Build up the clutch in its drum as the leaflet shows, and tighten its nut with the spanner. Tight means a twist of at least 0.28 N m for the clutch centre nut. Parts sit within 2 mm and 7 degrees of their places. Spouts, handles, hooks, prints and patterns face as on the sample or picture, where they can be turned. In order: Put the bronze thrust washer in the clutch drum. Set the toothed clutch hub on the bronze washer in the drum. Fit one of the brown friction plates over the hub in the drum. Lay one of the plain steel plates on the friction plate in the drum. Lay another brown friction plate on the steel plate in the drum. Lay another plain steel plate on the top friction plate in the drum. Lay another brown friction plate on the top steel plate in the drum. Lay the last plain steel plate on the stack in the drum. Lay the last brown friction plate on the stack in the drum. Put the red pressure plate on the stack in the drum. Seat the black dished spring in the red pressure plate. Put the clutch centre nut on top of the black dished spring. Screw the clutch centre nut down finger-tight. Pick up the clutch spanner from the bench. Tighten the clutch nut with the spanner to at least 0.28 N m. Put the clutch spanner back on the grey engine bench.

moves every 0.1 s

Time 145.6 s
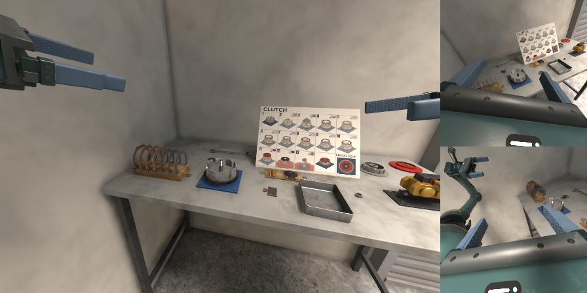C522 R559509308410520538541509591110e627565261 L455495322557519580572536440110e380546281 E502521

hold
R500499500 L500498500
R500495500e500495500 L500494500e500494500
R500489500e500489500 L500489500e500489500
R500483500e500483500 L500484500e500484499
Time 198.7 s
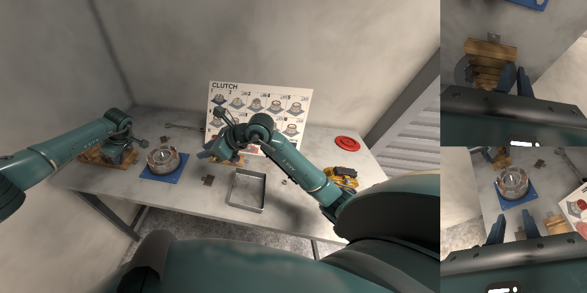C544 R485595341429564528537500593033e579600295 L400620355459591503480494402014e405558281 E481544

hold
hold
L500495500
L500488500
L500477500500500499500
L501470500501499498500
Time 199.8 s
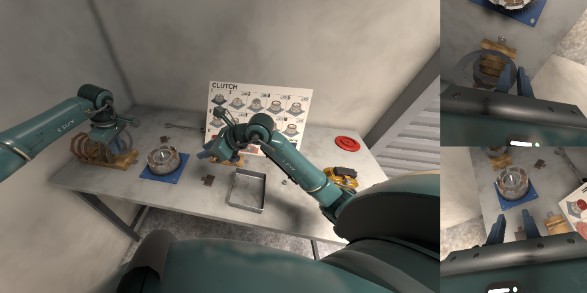C544 R485595341429564528537500593033e579600295 L408604354483598505490504401014e399553278 E481544

L528493497504492482500
L529494497504492483500
L530494498504493483500
L529493498504493482500
L528493497504493482500
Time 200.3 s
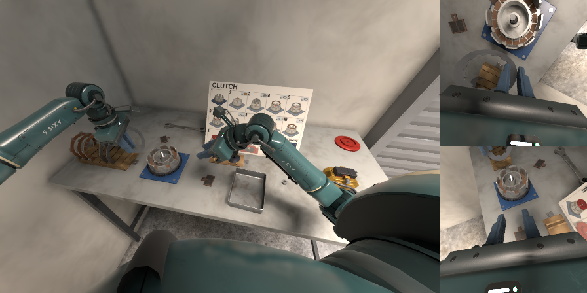C544 R485595341429564528537500593033e579600295 L423601352514598512506511401014e396557275 E481544

L528492498504492482500
L528492498504492483500
L528492498504493483500
L527493498505493483500
L525495499505493482500
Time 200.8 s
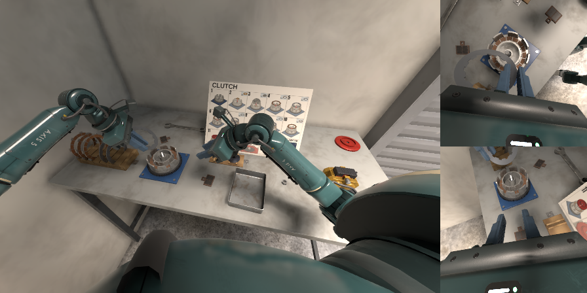C544 R485595341429564528537500593033e579600295 L437597351540589523523514404014e393564269 E481544

L524497499504493482500
L521500499504493482500
L519502500504493483500
L516505500504492483500
L514507500504492483500
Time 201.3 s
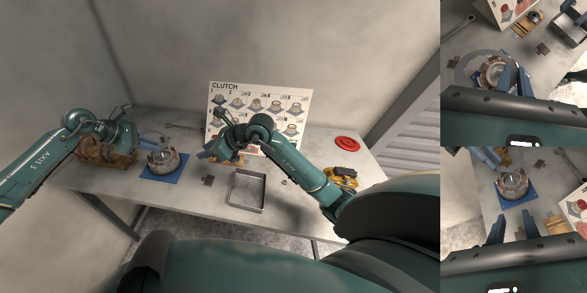C544 R485595341429564528537500593033e579600295 L447598351562570535540510409014e391574262 E481544

L511510500505493482500
L510512501505493482500
L507516501504493483500
L505517502504493484500
L503515502503494486500
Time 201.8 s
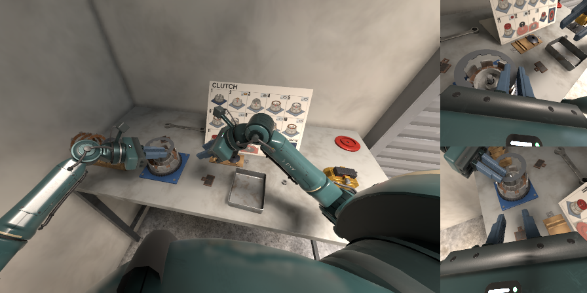C544 R485595341429564528537500593033e579600295 L451605352575546548553502415014e394587253 E481544

L501511501502496490500
L500506500
L500502500501499499500
hold
hold
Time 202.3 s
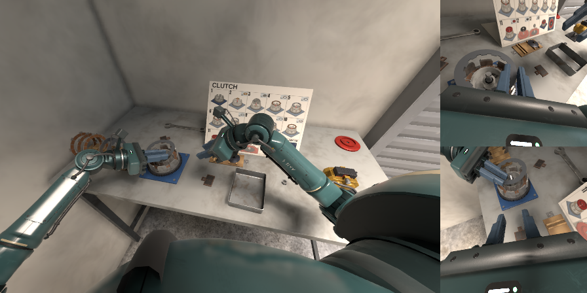C544 R485595341429564528537500593033e579600295 L451607352576540551556500417014e396591250 E481544

L499504499500500500500
L498509499
L498513499500499499500
L500514500
L501514500
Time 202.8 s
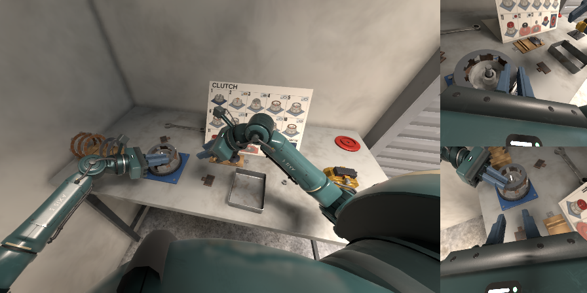C544 R485595341429564528537500593033e579600295 L451613351576540552557500418014e397593249 E481544

L500512500
L500507500
L500502500500500500510
hold
hold
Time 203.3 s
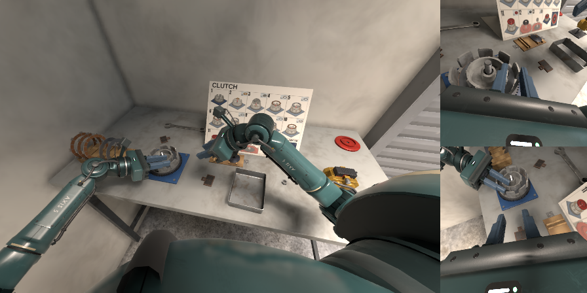C544 R485595341429564528537500593033e579600295 L451615351576539552557500418024e398594249 E481544

hold
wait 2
L500495500500500501500
L500488500501500502503
L499476501503499507500e491492500
L498468501505498512500
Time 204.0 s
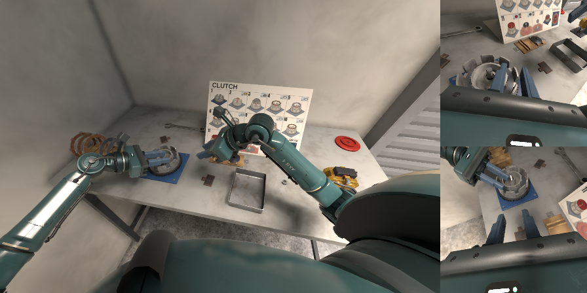C544 R485595341429564528537500593033e579600295 L450608352572543554557506418027e396592249 E481544

L496463502507497516500
L493464502508497517500
L487470504508497518500
L480478505508497518500
L472487507507497517500
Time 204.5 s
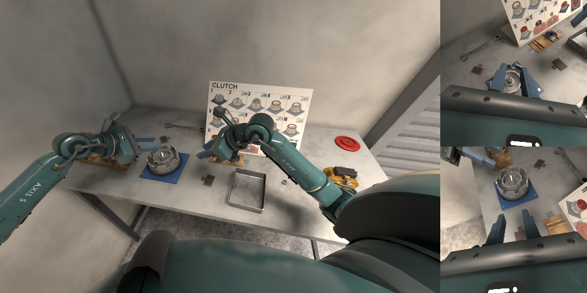C544 R485595341429564528537500593033e579600295 L444593353554555564555535424027e388582250 E481544

L464494508507497517500
L458500509508497518500
L456503509508497518500
L455504509507497518500
L455503509507497517500
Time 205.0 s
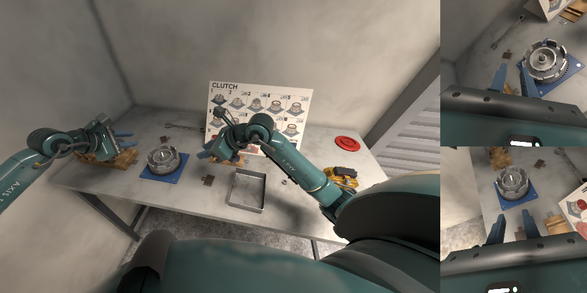C544 R485595341429564528537500593033e579600295 L422593358532559574544561433027e383576247 E481544

L455503509508497517500
L454504509508496518500
L455503509508496518500
L455502510508497518500
L455502509507497518500
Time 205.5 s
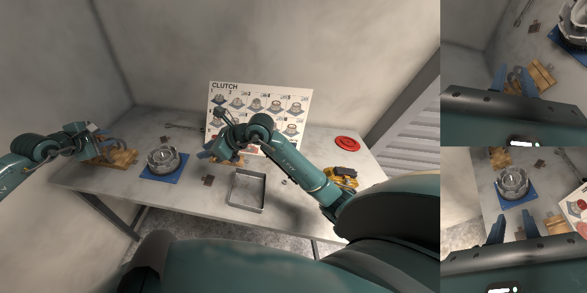C544 R485595341429564528537500593033e579600295 L398595363509554584524581446027e380574244 E481544

L455502509507497517500
L457503509508497517500
L458504508508496518500
L467510506508496517500
L477515505507497516500
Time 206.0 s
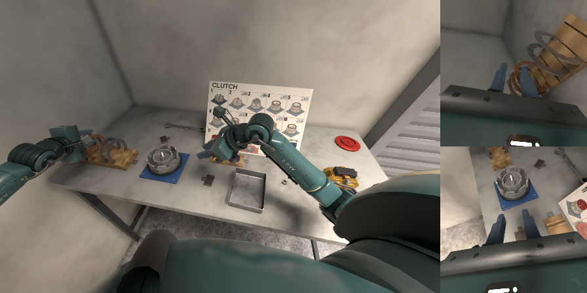C544 R485595341429564528537500593033e579600295 L378598367489541590501591459027e380575243 E481544

L488518503505498512500
L495513501503498507500
L499507500502499503500
hold
hold
hold
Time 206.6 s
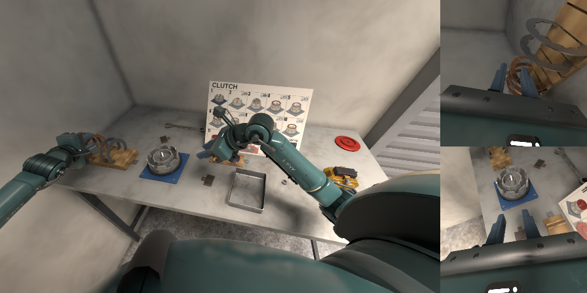C544 R485595341429564528537500593033e579600295 L376603368483536592492592463027e383581242 E481544

L499501503
L497502508500500499500
L496504515
L495506519499500499500
L494507519
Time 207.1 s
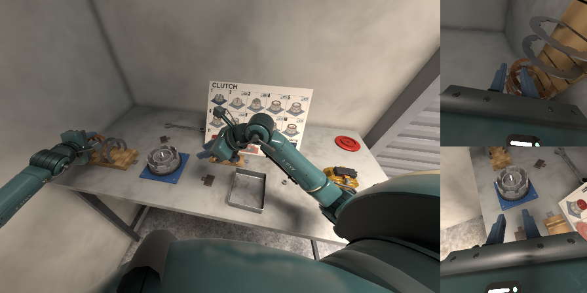C544 R485595341429564528537500593033e579600295 L374605374484537592494592462027e385580248 E481544

L494505516
L495504511
L496503507
L497502504
hold
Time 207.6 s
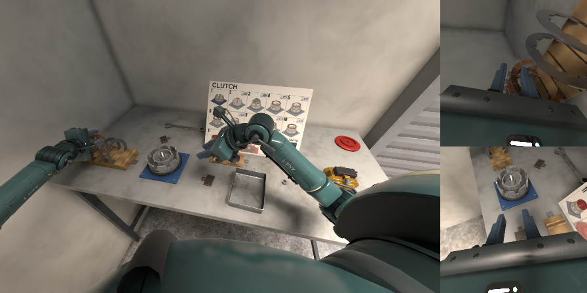C544 R485595341429564528537500593033e579600295 L372606379484537592494592462027e387577254 E481544

hold
hold
L500500500500500500473
hold
hold
hold
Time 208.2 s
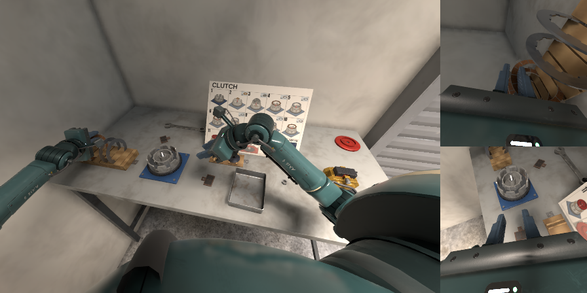C544 R485595341429564528537500593033e579600295 L372606379484537592494592462017e387577254 E481544

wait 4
L500494499
L500487499
L500476500501500499500
L500467501500499497500
L500459501500498492500
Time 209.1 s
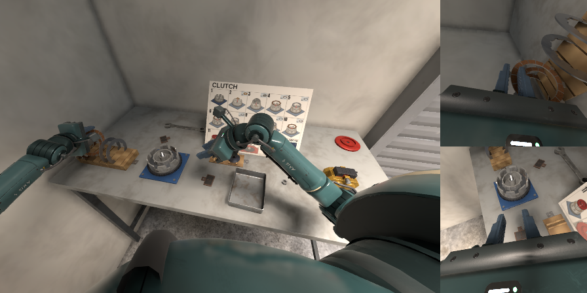C544 R485595341429564528537500593033e579600295 L372598379484537592496592462017e385574254 E481544

L501454500500497486500
L504454499500497482500
L509457498500496481500
L519463496500496481500
L528470494501496481500
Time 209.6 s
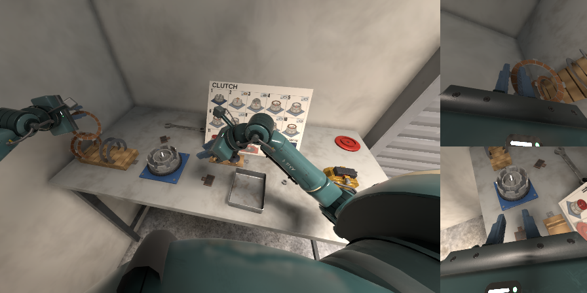C544 R485595341429564528537500593033e579600295 L376575378490541591526589462017e382566254 E481544

L536477492501496481500
L542482490500496480500
L546487489500496480500
L547492489500497481500
L547500490500497481500
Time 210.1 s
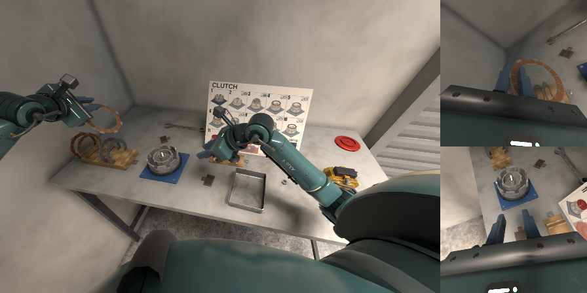C544 R485595341429564528537500593033e579600295 L398567372499543590557575466017e383570254 E481544

L546505490500496480500
L545512489500496480500
L544517489501496480500
L540524491500496481500
L535528492500496481500
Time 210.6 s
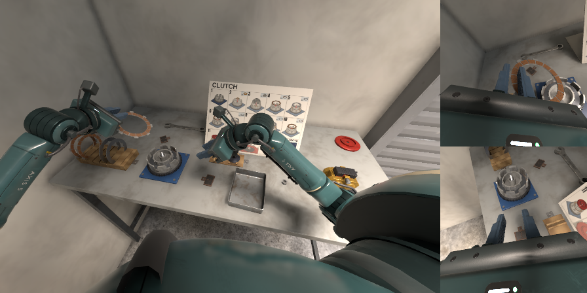C544 R485595341429564528537500593033e579600295 L420574367507542591582550471017e390582254 E481544

L528532494500496480500
L521536495500496480500e516527486
L514541497501496481500
L508545498501497481500
L504545499500497482500
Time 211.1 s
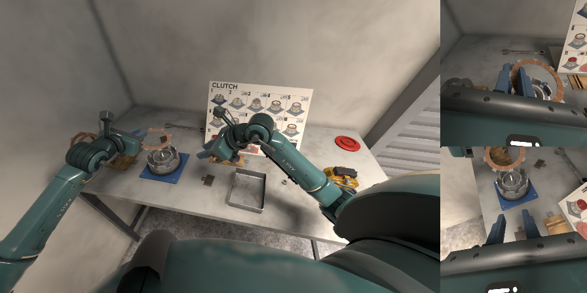C544 R485595341429564528537500593033e579600295 L430593365515537592596518477017e399596246 E481544

L501540500500497484500
L501530500500497488500
L500519499500498493500
L500508500500499497500
L500503500
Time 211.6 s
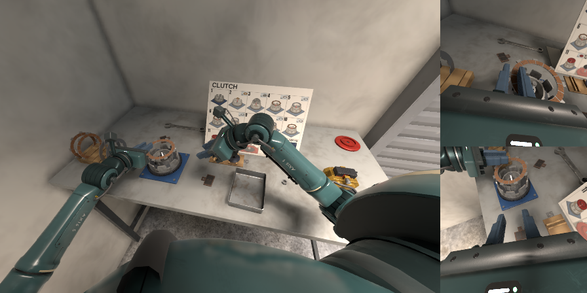C544 R485595341429564528537500593033e579600295 L431607365518534592598500481017e404602242 E481544

hold
hold
L499504499499501500500
L499508499499502501500
L499513500
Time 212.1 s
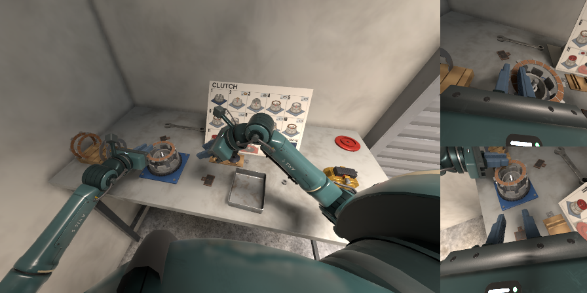C544 R485595341429564528537500593033e579600295 L430609364519535592598501479017e403601241 E481544

L500514500
L501515499499500500500
L501512500
L500507500
L500502500500500500510
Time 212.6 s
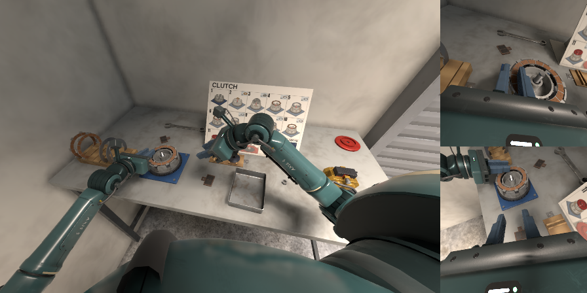C544 R485595341429564528537500593033e579600295 L430615364519536591598501479017e404602241 E481544

hold
hold
hold
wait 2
L500495500500500501500
L500490500499501502500
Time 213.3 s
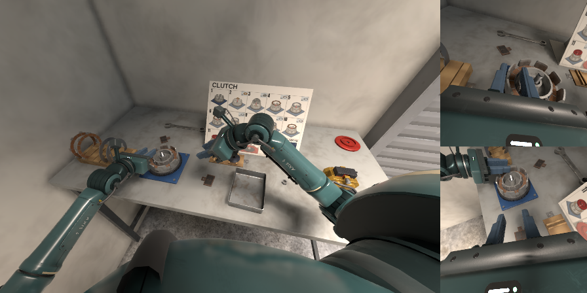C544 R485595341429564528537500593033e579600295 L431614364519536591598502479027e404602241 E481544

L500487500497503507500
L499488499494506513500e483483511
L499488499493507516500e481479514
L499489499493507517500
L499490499493507517500
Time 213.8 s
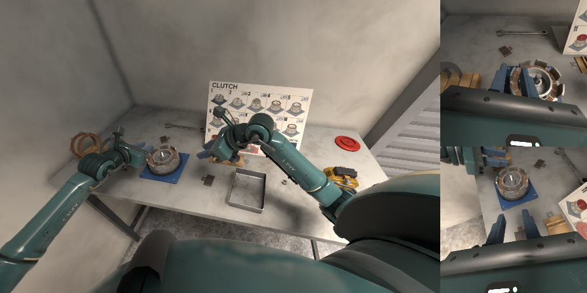C544 R485595341429564528537500593033e579600295 L430607364517550585592522468027e397594246 E481544

L499490499492507517500
L497492500492507517500
L495493500492508517500
L493495501492508517500
L493496502493507517500
